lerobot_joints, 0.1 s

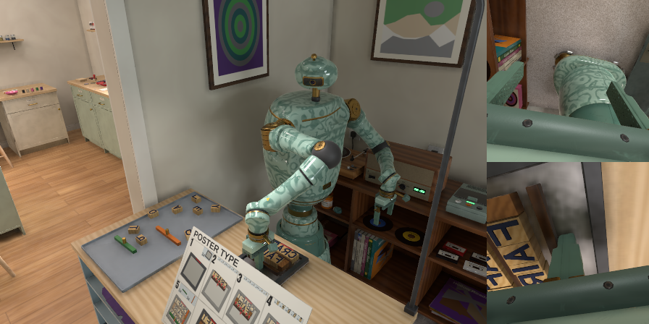R joints 107 9 123 113 77 63 39, 271 -529 881, 0 0 -100, 6 -100 0, 0. L joints 25 43 -54 116 75 -109 91, 331 207 762, 0 0 -100, 0 -100 0, 110. Torso joints 341. Base. Camera 962 -1146 1711, -70 57 -42, 65 76 -4
{"right_j1.pos": 107.2, "right_j2.pos": 9.2, "right_j3.pos": 123.2, "right_j4.pos": 113.2, "right_j5.pos": 76.5, "right_j6.pos": 63.5, "right_j7.pos": 38.7, "right_grip.pos": 0, "left_j1.pos": 25.2, "left_j2.pos": 42.8, "left_j3.pos": -54.3, "left_j4.pos": 115.7, "left_j5.pos": 74.5, "left_j6.pos": -109.2, "left_j7.pos": 91.4, "left_grip.pos": 100, "t1.pos": 341.3, "forward.pos": 0.0, "left.pos": 0.0, "turn_left.pos": 0.0}

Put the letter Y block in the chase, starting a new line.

{"right_j1.pos": 107.4, "right_j2.pos": 7.4, "right_j3.pos": 123.9, "right_j4.pos": 115.4, "right_j5.pos": 78.3, "right_j6.pos": 63.0, "right_j7.pos": 37.9, "right_grip.pos": 0, "left_j1.pos": 25.2, "left_j2.pos": 42.8, "left_j3.pos": -54.3, "left_j4.pos": 115.7, "left_j5.pos": 74.5, "left_j6.pos": -109.3, "left_j7.pos": 91.5, "left_grip.pos": 100, "t1.pos": 341.4, "forward.pos": 0.1, "left.pos": 0.0, "turn_left.pos": 0.0}
